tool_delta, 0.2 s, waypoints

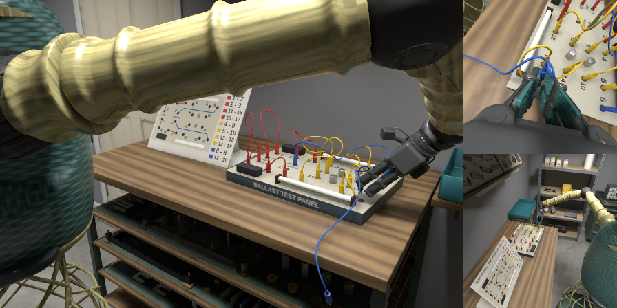R 333 357 793, -53 76 39, 59 0 81, 11. Base. Camera 441, -1 33 95, 100 2 0

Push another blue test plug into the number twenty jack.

R500500500500500500489 B500500500
